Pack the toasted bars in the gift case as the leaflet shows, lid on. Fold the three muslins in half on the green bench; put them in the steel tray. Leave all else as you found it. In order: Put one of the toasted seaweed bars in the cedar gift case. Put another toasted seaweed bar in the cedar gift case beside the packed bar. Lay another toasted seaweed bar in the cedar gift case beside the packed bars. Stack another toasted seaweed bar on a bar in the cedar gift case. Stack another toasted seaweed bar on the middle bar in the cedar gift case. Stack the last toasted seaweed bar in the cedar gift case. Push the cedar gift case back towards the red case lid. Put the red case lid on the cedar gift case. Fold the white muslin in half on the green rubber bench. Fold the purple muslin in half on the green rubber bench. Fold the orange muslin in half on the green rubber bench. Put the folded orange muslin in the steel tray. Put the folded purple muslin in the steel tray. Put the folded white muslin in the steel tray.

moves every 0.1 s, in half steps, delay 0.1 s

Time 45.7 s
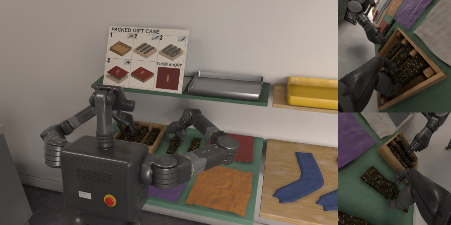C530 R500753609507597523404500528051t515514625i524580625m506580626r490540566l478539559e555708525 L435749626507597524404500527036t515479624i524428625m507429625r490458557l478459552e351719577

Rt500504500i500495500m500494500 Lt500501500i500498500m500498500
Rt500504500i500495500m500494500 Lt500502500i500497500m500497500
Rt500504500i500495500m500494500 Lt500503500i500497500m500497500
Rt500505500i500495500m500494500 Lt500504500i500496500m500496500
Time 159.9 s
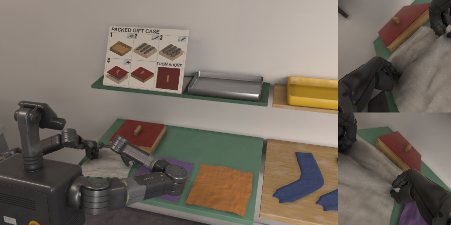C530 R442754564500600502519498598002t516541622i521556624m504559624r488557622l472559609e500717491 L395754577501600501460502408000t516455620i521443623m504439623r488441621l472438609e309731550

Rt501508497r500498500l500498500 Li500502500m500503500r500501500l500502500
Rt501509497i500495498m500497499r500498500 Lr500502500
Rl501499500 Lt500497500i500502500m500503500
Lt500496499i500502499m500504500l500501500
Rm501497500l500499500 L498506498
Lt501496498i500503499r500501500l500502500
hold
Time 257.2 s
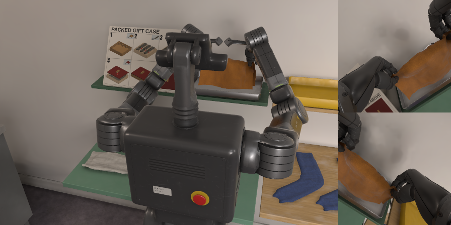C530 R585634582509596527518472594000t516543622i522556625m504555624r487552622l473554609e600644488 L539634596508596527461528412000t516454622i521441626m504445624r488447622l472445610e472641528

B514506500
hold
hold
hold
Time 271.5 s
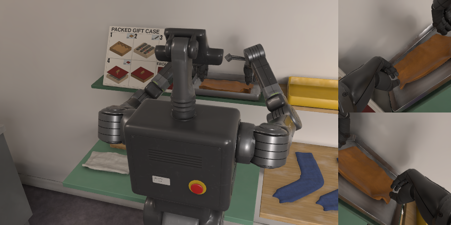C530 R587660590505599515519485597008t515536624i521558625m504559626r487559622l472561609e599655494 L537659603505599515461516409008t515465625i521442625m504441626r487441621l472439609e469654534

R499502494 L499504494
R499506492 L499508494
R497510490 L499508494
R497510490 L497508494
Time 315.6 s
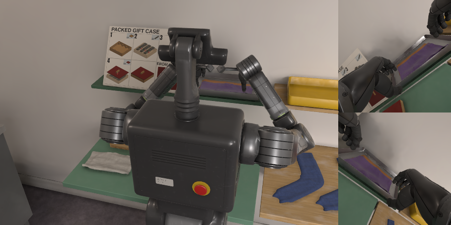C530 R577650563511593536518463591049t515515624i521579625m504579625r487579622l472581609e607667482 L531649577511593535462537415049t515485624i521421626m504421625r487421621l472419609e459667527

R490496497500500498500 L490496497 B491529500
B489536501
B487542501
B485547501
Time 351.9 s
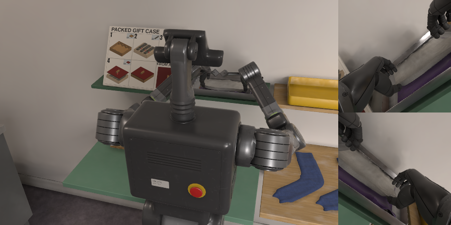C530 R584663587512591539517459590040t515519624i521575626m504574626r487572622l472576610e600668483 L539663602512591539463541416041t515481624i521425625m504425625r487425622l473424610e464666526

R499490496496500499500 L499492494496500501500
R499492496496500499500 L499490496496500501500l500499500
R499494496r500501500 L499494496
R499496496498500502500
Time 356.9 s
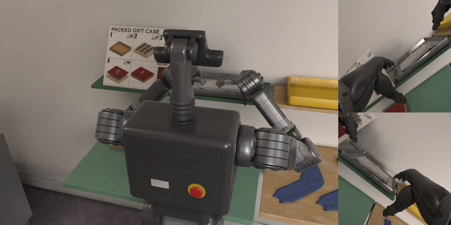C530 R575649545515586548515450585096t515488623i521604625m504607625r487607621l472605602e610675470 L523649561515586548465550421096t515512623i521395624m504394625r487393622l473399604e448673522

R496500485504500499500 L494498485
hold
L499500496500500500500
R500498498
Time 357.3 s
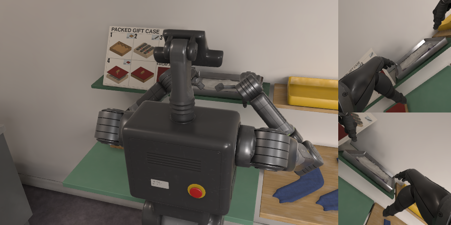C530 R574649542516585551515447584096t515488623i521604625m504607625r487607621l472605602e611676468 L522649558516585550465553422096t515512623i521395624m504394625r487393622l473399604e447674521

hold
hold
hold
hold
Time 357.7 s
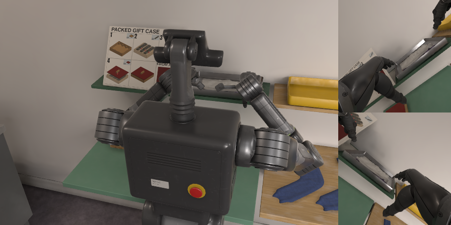C530 R574649542516585550515447584096t515488623i521604625m504607625r487607621l472605602e611676468 L521650558516585550465553422096t515512623i521395624m504394625r487393622l473399604e447674521

hold
hold
hold
hold
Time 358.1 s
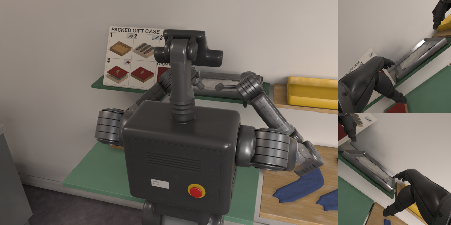C530 R574649542516585550515448584096t515488623i521604625m504607625r487607621l472605602e611676468 L521650558516585550465552422096t515512623i521395624m504394625r487393622l473399604e447674521

hold
hold
hold
hold
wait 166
done
